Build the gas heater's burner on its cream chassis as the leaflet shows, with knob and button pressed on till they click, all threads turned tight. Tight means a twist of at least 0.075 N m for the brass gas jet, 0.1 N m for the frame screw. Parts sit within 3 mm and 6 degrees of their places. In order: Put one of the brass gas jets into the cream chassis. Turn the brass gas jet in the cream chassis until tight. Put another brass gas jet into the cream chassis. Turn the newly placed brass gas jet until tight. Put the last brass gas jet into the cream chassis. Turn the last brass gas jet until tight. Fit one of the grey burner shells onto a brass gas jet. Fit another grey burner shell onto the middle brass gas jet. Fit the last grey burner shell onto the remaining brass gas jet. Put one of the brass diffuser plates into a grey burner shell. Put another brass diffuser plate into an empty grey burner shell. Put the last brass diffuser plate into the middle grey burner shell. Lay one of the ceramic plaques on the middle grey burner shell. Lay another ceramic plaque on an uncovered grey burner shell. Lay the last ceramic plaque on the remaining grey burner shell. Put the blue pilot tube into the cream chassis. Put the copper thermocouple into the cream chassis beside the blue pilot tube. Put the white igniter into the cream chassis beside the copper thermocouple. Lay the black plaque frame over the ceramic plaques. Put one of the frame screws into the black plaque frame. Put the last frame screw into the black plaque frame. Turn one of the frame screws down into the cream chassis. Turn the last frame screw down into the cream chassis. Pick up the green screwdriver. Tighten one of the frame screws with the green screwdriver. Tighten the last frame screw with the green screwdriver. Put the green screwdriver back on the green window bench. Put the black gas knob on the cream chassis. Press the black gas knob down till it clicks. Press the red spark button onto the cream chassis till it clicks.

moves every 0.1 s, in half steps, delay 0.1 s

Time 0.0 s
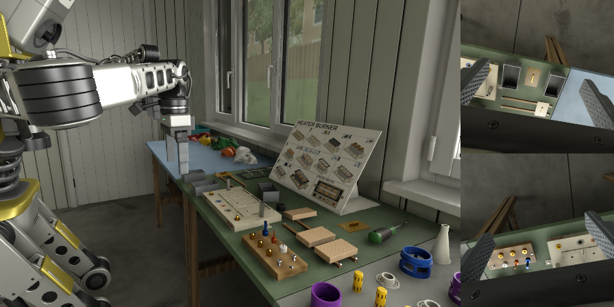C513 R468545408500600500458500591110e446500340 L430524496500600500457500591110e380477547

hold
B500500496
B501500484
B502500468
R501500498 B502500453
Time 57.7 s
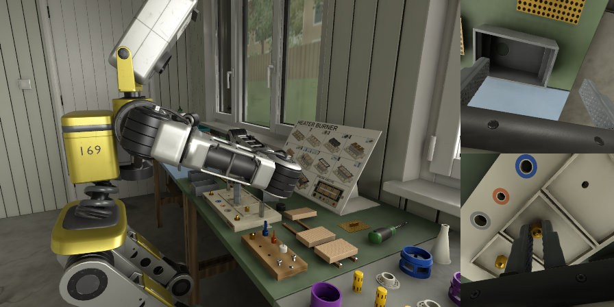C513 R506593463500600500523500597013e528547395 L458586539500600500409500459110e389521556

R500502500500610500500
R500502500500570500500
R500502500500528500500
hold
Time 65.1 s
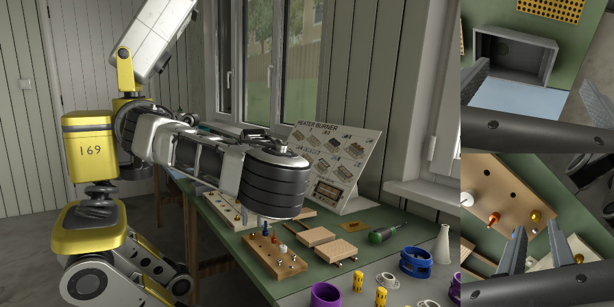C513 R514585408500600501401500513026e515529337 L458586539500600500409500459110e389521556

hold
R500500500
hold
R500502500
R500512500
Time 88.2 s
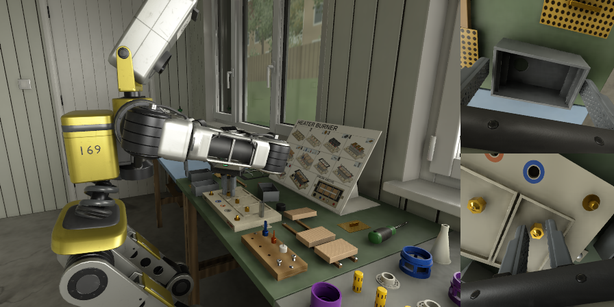C513 R499593479500600500403500525022e526538412 L466593541500600500409500459110e398521559

R500500500499394502500e504482501
R500500500502394501500
R500500500502400501500
R500500500500436500500
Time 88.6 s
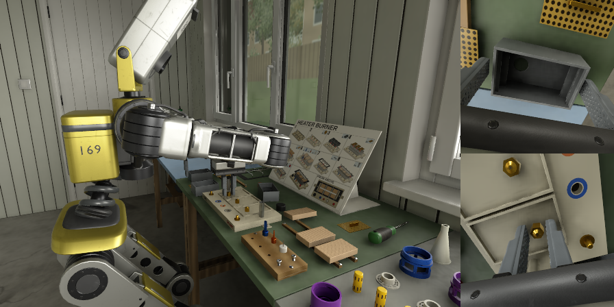C513 R499593479499600500409499458022e526535412 L466593541500600500409500459110e398521559

hold
R500500500500496500500
hold
hold
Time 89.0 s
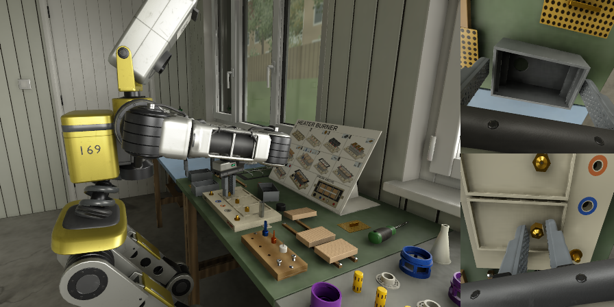C513 R499593479499600500425499434022e526534413 L466593541500600500409500459110e398521559

R500500500500502500488
hold
hold
R500500500500500500496
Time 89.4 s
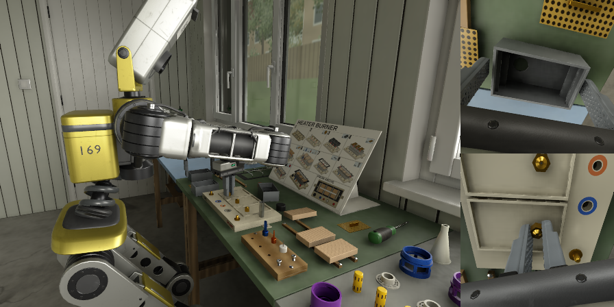C513 R499593479499600500425499434013e526535413 L466593541500600500409500459110e398521559

R500500500500508500500
R500500500500548500496
R500500500500592500500e498510499
R500500500498616499500
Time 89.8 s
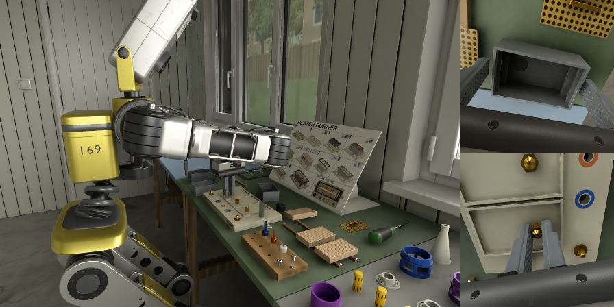C513 R499593479499600500411499454013e526535412 L466593541500600500409500459110e398521559

R500500500498620499500
R500500500500620500500e496516499
R500500500500620500500
R500500500500620500500
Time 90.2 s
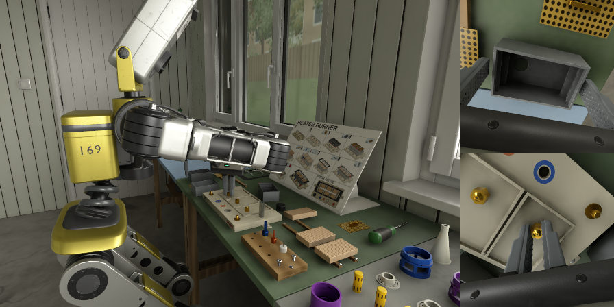C513 R499593479499600500413500549013e525539412 L466593541500600500409500459110e398521559

R500500500500620500500e496516500
R500500500500622500500
R500500500498622499500
R500500500498620499500
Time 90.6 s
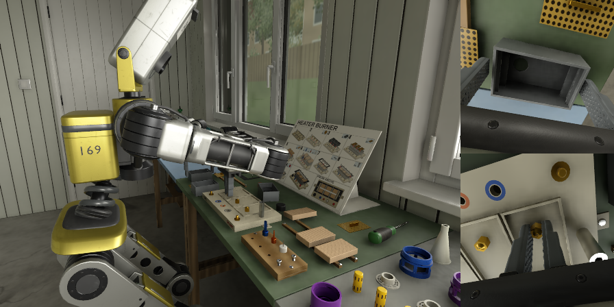C513 R499593479499600500472500596013e525542412 L466593541500600500409500459110e398521559

R500500500500620500500e492520499
R500500500500620500500
R500500500500612500500
R500500500500572500500
